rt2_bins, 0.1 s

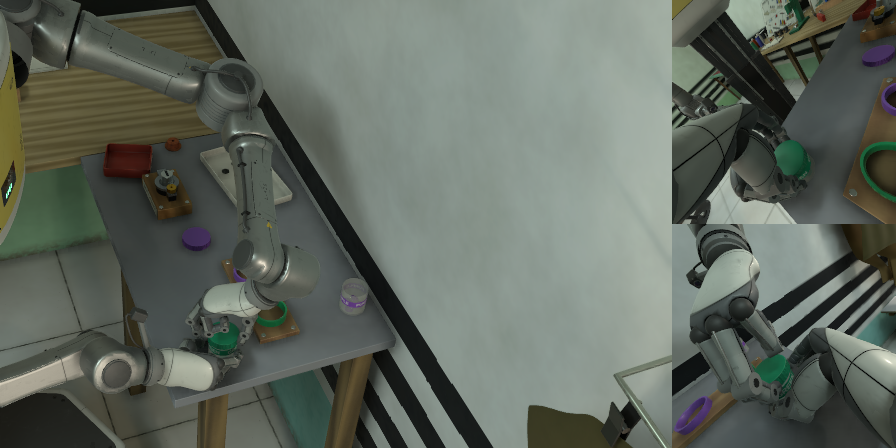R 475 -69 824, 44 77 -45, 87 -50 0, 30, tips 13 16 134, 15 76 135, 7 49 68, -11 47 60. L 472 -66 860, -1 0 -100, 98 -21 -1, 48, tips 13 -17 134, 26 -82 135, 7 -81 135, -11 -46 60. Camera 455 -1177 2162, 12 73 -67, 99 -6 12

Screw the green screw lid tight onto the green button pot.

0 128 128 128 128 128 128 218 128 128 128 128 128 128 128 128 128 128 128 128 128 128 128 128 128 128 169 128 138 130 128 123 128 128 122 130 128 128 128
